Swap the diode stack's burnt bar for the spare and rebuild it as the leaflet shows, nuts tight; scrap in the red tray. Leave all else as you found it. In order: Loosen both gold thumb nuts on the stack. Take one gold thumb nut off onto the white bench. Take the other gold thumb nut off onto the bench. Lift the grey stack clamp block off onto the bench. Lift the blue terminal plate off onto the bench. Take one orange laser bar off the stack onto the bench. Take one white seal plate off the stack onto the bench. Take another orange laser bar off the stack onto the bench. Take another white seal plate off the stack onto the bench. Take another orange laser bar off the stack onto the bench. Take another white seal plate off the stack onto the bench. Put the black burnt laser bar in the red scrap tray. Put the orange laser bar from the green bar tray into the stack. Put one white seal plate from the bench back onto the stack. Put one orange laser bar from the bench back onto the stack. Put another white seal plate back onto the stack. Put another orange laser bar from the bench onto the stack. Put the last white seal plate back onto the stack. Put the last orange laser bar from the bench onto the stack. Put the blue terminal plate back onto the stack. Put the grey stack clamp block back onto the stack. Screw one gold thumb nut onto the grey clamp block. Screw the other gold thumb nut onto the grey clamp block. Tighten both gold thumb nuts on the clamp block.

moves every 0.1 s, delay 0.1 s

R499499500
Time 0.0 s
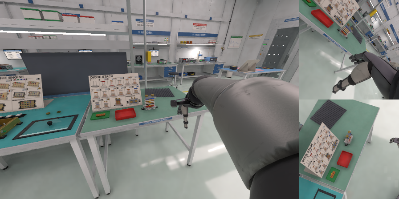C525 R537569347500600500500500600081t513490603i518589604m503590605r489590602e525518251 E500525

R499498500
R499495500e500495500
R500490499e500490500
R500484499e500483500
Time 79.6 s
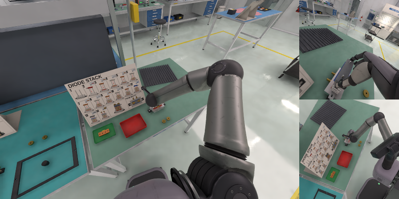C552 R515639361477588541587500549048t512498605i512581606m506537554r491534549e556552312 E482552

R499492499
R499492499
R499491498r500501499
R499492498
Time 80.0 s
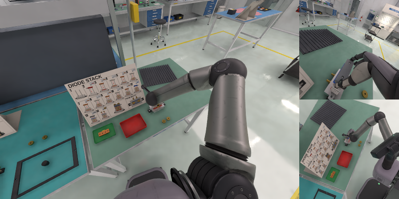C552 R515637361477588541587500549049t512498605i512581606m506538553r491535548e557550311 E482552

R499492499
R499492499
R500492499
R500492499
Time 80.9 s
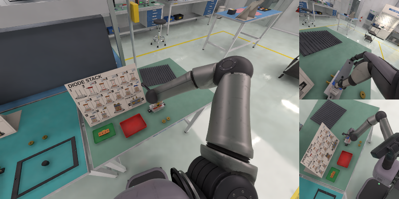C552 R515632360477588541587500549049t512498605i512581606m506538553r491536547e558548309 E482552

R510489480
R518494467e524496488
R522507460e523504491
R517527467e512515501
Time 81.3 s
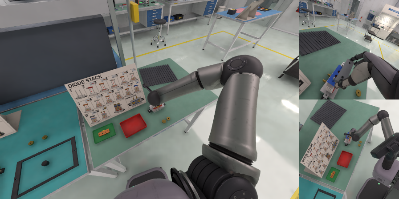C552 R518630355477588541587500549049t512498605i512581606m506538553r491536547e563546307 E482552

R510544480
R503556492
R500559497
R499555498
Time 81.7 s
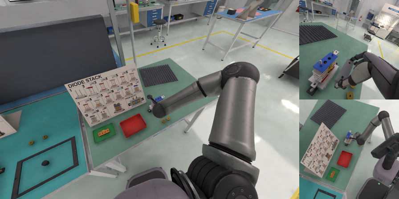C552 R523643347477588541587499549049t512498605i512581606m506538553r491536547e563553310 E482552

R499549498
R500537499
R499525499
R499512499
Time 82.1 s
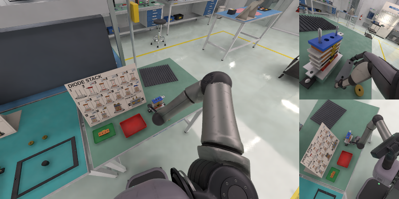C552 R523661346477588541587499549049t512498605i512581606m506538553r491536547e556565315 E482552

R499504499
hold
hold
Rt501517501i501483501
Rt500506501i500494501
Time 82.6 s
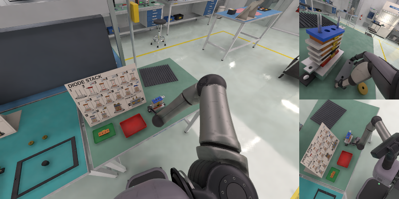C552 R523665346477588541587500549049t512498605i512581606m506538553r491536547e555567315 E482552

Rt500499500i500501500
Rt500498500i500502500
Rt500497500i500503500
Rt500497499i500503499
Rt500496499i500504499m500499504r500499504
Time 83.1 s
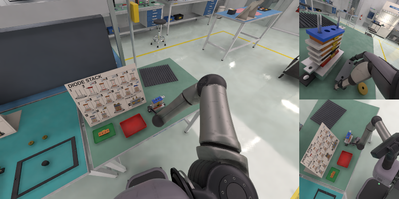C552 R523665346477588541587500549054t512494605i512585605m506538553r491536547e555567315 E482552

Rt501496499m500498506r500498505
Ri501504498m500499507r500498506
Rm500500505r500499504
R500497499m500500504r500500503
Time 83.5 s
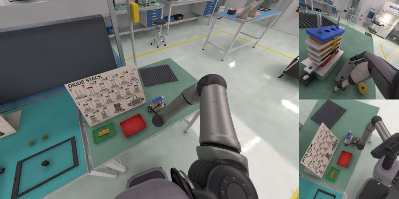C552 R523665346477588541587500549059t513490603i512588604m506536558r491534552e555567315 E482552

R500486499
R500473499
R499459499r500500501
R499451499e520468487
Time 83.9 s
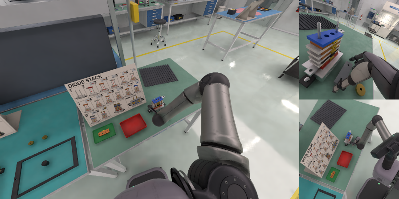C552 R523661346477588541587500549059t513490603i513586605m506536562r491534555e557564314 E482552

R499446500e520467484
R497448503500502500500e517470484
R491459514500509499500e500478493
R484473526500516499500
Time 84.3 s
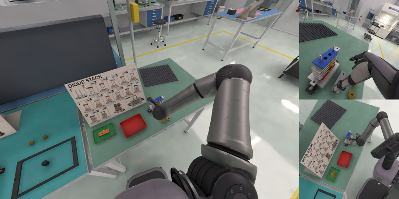C552 R523643347477588541587500549059t513490603i513586605m506536562r491534555e563553310 E482552

R480490533500520499500
R479504532500519500500
R485514522500513500500
R492518510500507500500
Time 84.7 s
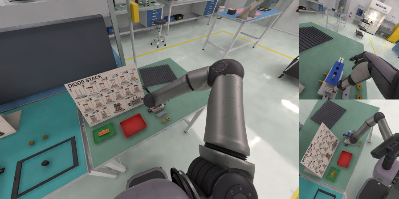C552 R518637357487588545596499530059t513490603i513586605m506536562r491534555e554552312 E482552

R497513502
hold
R500501499
hold
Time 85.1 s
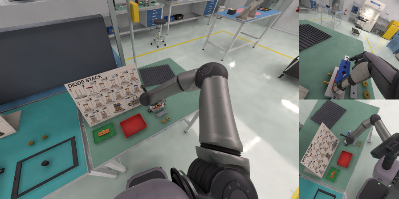C552 R516642360490588545597499523059t513490603i513586605m506536562r491534555e549556314 E482552

hold
Rt500504501i500495500
hold
Rt500506501
Rt500506500i500504499
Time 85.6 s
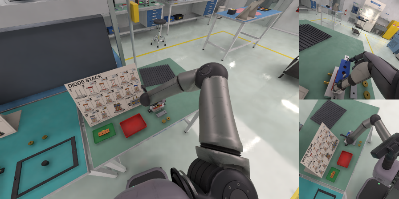C552 R516642360490588546597499524053t513493604i513580606m506536562r491534555e549556314 E482552

Rt500504501i500503499
Rt500510502i500494501m500500499r500500498
Rt500517503i500486502m500500497
Rt500520502i500484502r500500497
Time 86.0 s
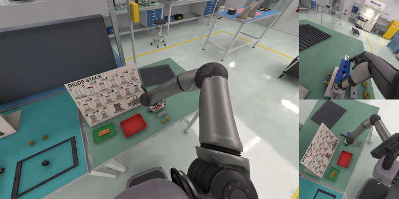C552 R516642360490588546597499524050t513496605i513580606m506536562r491534555e549556314 E482552

Rm500500497
Rt501520501m500500497r500500498
Rr500500498
Rm500500497r500500498
hold
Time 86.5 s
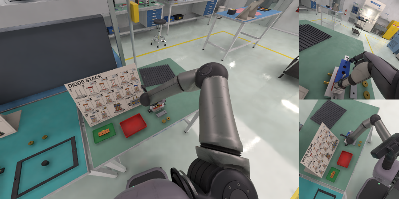C552 R516642360490588546597499524047t512497605i513578607m506536557r491534551e549556315 E482552

Rm500500497r500501498
R499499500
R499497500
R499494500m500501499r500501498
R499492500
R499491499
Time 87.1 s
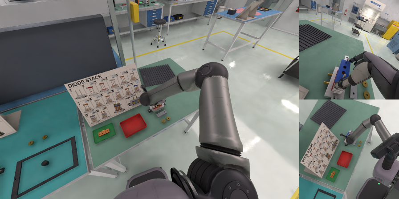C552 R516642360490589545597499524047t512498605i513578607m506536554r491535549e549555314 E482552

R499491499
R500492499
R500492500
R499492500
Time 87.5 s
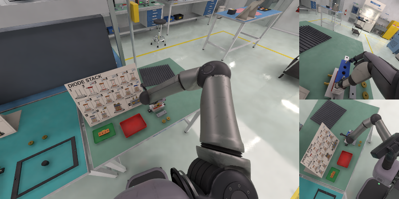C552 R516639360490588546597499524047t511498605i513578607m506537553r491536547e550554314 E482552

R499492500
R499492499t503518501
R500492499
R500492499
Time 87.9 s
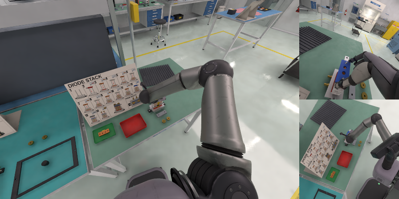C552 R516637360490588545597499524047t511498605i513578607m506537553r491536547e551552313 E482552

R499492500
R499493500
hold
hold
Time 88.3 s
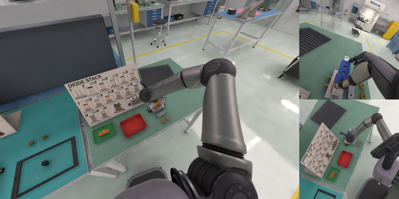C552 R516635360490588545597499524047t512498605i513578607m506537553r491536547e551551313 E482552

hold
R504493490
R510488479
R517489464
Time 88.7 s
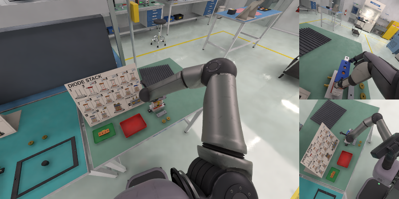C552 R516634359490588546597499524047t513498605i512578607m506537553r491536547e552550312 E482552

R523493454
R526498447e531496488
R525504448
R520520458
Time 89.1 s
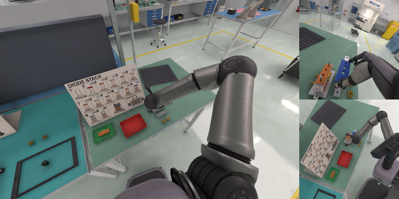C552 R524631345490588546597499524047t513498605i513578607m506537553r491536547e561547308 E482552

R513538471500500500500
R506552484
R502557493
R500555497
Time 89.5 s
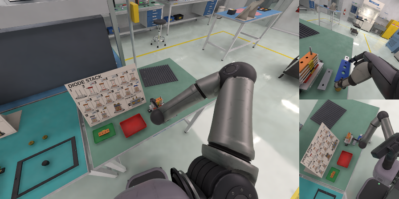C552 R529642334489588546597499524047t513498605i513578607m506537553r491536547e562553310 E482552

R500549498t500518501
R499536498
R499524499
R499512499
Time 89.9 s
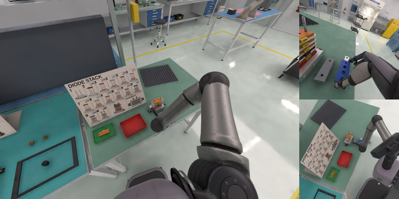C552 R530660333490588546597499524047t513498605i513578607m506537553r491536547e555565315 E482552

hold
hold
hold
R499499500500500500500
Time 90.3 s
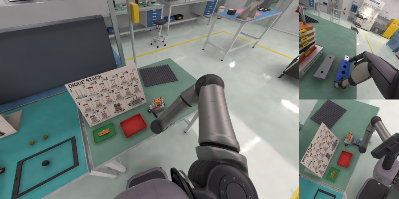C552 R530663334490588546597499524047t513498605i513578607m506537553r491536547e554568316 E482552

hold
hold
hold
R499499499500500500500
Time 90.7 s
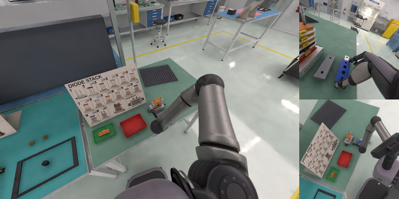C552 R529663334490588547597499524047t513498605i513578607m506537553r491536547e554568316 E482552

hold
hold
hold
hold
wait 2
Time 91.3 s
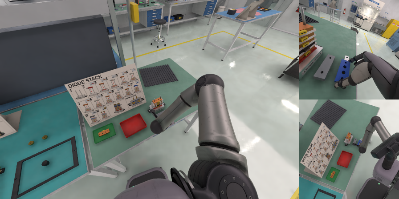C552 R529663333490588547597498524047t513498605i513578607m506537553r491536547e553568316 E482552

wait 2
Rt500510501i500492501
Rt500501500i500499500
Rt500499500i500501500
Rt500498500i500503499
Rt500498500
Rt500498500
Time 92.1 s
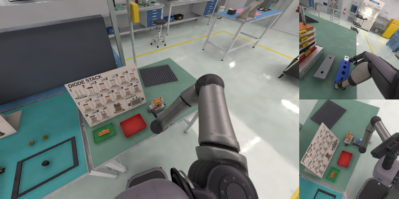C552 R529663333490588546597499524051t512495605i513579607m506537553r491536547e553567316 E482552

Ri500503499
Ri500504499
hold
Ri500505499
Ri500503499
Rt501498499i500503499m500500502r500499502
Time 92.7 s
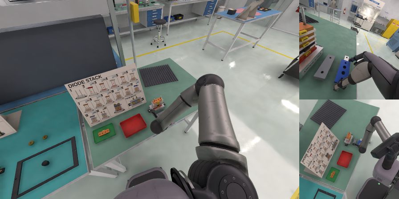C552 R529663333490588546597499524054t512493604i513582606m506537553r491536547e553567316 E482552

Rt501497499i500504499m500500505r500499504
Rt500497499i500505499r500499504
Rm500500505r500499505
Ri500502499m500500505r500499504
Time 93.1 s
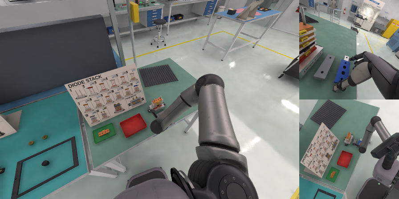C552 R529663333490588546597499524059t513491604i513587605m506537558r491534551e553567316 E482552

Rt500499500
Rr500500502
hold
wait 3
R499494499
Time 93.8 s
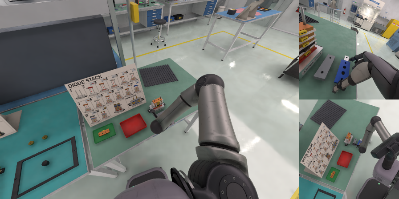C552 R529663333490588546597499524059t513490603i513585605m506537562r491534555e553567316 E482552

R500483500499500501500
R500470500
R500458499
R499451500
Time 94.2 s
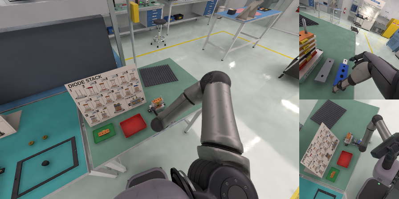C552 R530658333489588546597500524059t513490603i513585605m506537562r491534555e556563314 E482552

R497448504500499500500
R492455514500496500500
R484470529500491500500
R477485542500487500500
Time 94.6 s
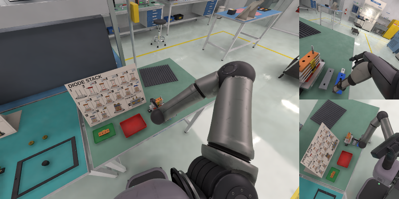C552 R528640337487588545596500527059t513490603i513585605m506537562r491534555e562551310 E482552

R473494551501485500500
R473499551501485500500e488504506
R476505546500487500500
R481511535500489500500
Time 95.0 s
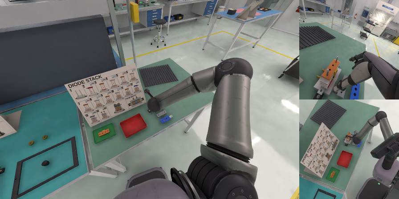C552 R520638351481588543591500541059t513490603i513585605m506537562r491534555e559549310 E482552

R488517521
R494517509
R498511502
hold
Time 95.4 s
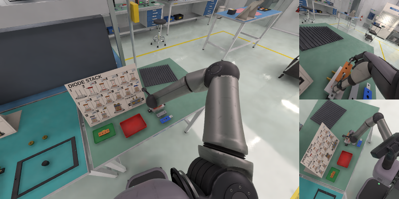C552 R515643361477588541587500549059t513490603i513585605m506537562r491534555e555553312 E482552

R500501498
hold
hold
hold
R499499499t500503501i500497500
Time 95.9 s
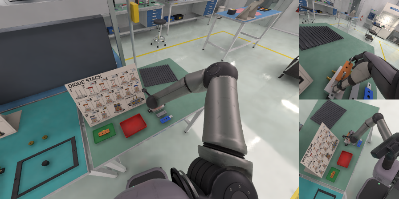C552 R515644361477588541587500549059t513490603i513585605m506537562r491534555e555554313 E482552

R499498499t500504501i500495500
Rt500504501i500497500
Rt500506501
Rt500506500
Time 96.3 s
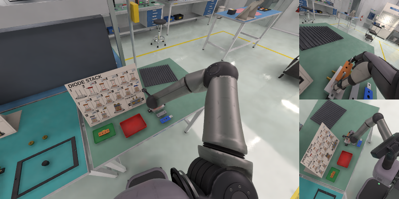C552 R515644361477588541587500549049t513496605i513578607m506537562r491534555e555554313 E482552

hold
Rt500504500i500507498
Rt499505500i499507498
Rt500505500
Rt500503500i500502499
Rt500509501i500494501m500500499r500500499
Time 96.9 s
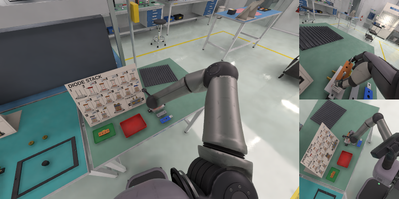C552 R515644361477588541587500549045t513501604i513582606m506537562r491534555e555554313 E482552

Rt500515501i500487502m500500497r500500497
Rt500517500i500487501
Rt501518500m500500497
Rm500500497r500500498
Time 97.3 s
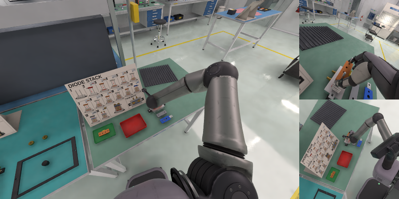C552 R515644361477588541587500549042t513502605i513576607m506537559r491534553e555554313 E482552

R499500499r500500498
Rm500500497r500500498
Rr500500498
hold
Rm500500498r500501498
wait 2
R499498499m500501499r500501499
R499496499
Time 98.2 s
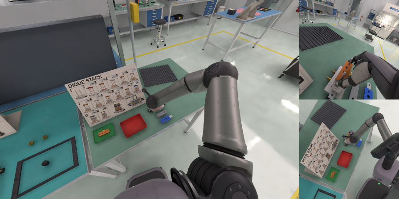C552 R515644361477588541587500549042t513502605i513576607m506537554r491535548e554554313 E482552

R499493499
R499492499
R499491499
R499492499
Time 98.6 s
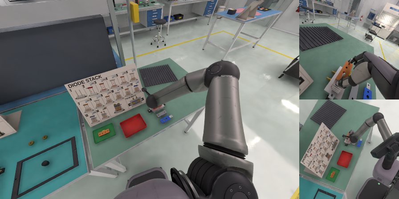C552 R515642361477588541587500549042t513502605i512576607m506538553r491536548e555553312 E482552

R499491499
R499492499
R500492499
R500492499
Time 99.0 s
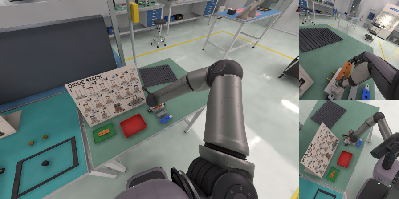C552 R515640361477588541587500549042t513502605i512576607m506538553r491536548e556551312 E482552

R500492499
R499492499
R499492499
R499492499
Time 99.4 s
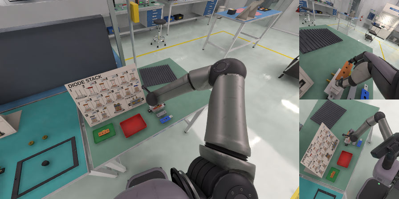C552 R515637361477588541587500549042t513502605i512576607m506538553r491536548e556550311 E482552

R499492499
R499492499
R499493499
R500493499
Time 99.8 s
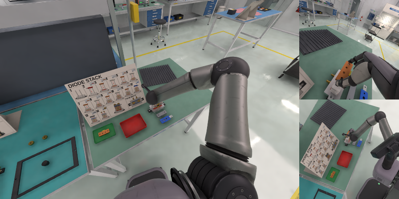C552 R515635361477588541587500549042t513502605i512576607m506538553r491536548e557549310 E482552

R500494499
hold
hold
hold
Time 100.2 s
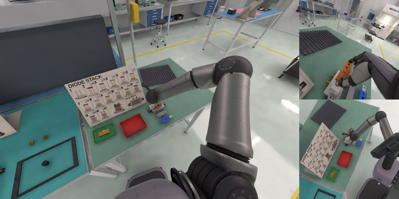C552 R515633361477588541587500549042t513502605i512576607m506538553r491536548e558548310 E482552

R503493491
R509489482
R516492469
R521503462
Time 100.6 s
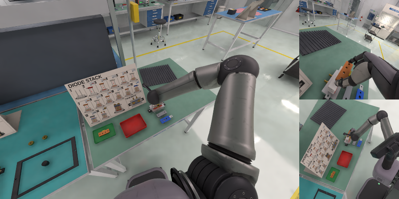C552 R517631357477588541587500549042t513502605i512576607m506538553r491536548e560546308 E482552

R517522467e515512499
R511539478500500500500t500518499i501490501r500501499
R504551489
R501554496
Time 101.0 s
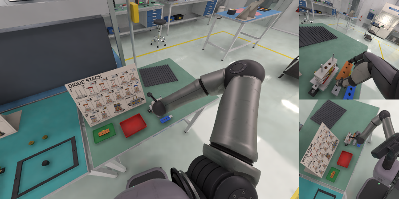C552 R523640347477588541587500549042t512502605i513576607m506538553r491536547e565549308 E482552

R499551498
R500545498
R500533498
R500522498
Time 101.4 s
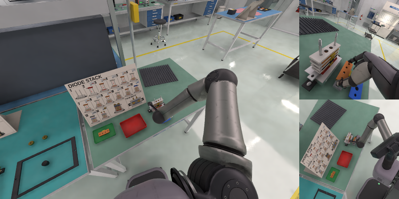C552 R523658347477588541587500549042t512502605i513576607m506538553r491537547e558560313 E482552

R499511499
hold
hold
hold
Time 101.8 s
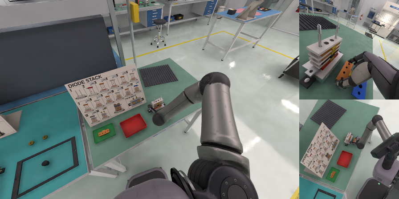C552 R523662347477588541587500549042t512502605i513576607m506538553r491537547e556565315 E482552

Rt501509501i500495501
Rt500499500i500501500
Rt500498500i500501500
Rt500497500i500502500
Rt500497500i500502499
Rt500491499i500505499m500499502r500499502
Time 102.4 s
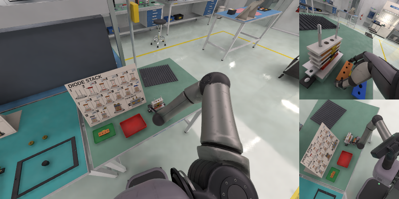C552 R523662347477588541587500549046t512499605i513578607m506538553r491537547e556565315 E482552

Rt501491499i500508498m500499505r500499504
Ri500510497m500498506r500499504
Rm500499506r500499505
Rm500500504r500499504
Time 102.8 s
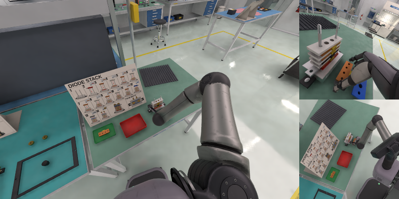C552 R523662347477588541587500549057t512491604i513585605m506536558r491535551e556565315 E482552

Rt500499500m500500503r500499504
Ri499504499
hold
hold
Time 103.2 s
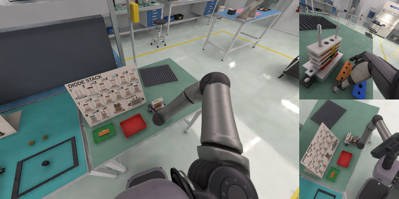C552 R523662347477588541587500549059t512490603i513587605m506536562r491534555e556565315 E482552

hold
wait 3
R499492499
R499480499
R500465499
